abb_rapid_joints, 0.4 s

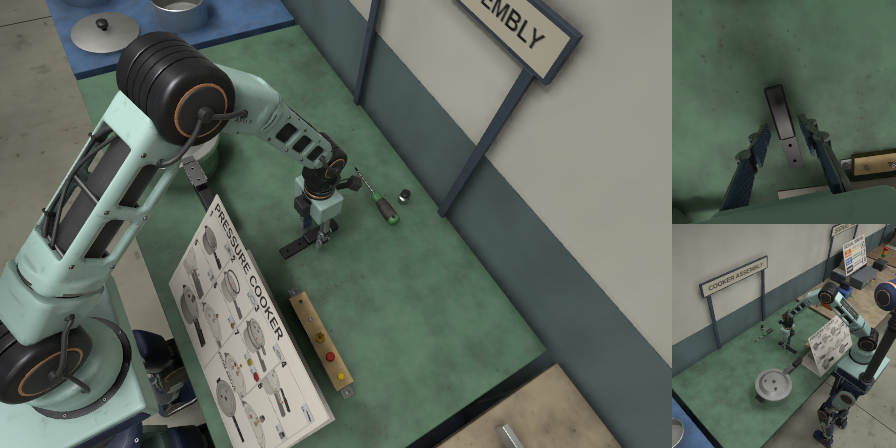R joints -19 46 -6 100 7 35 4, 518 128 892, -1 -1 -100, 10 -99 1, 50. Torso joints 443. Base. Camera 246 -271 1767, 32 39 -86, 86 -49 10
MoveAbsJ [-19.2,46.2,-5.8,100.0,7.0,34.7,3.5], vmax, fine, tool0;
g_MoveTo 50.3;
Set_torso [442.6];
Set_base [0.0,0.0,0.0];

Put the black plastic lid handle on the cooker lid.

MoveAbsJ [-19.1,47.2,-5.6,99.9,7.1,33.6,3.5], vmax, fine, tool0;
Set_base [-0.1,0.1,0.0];
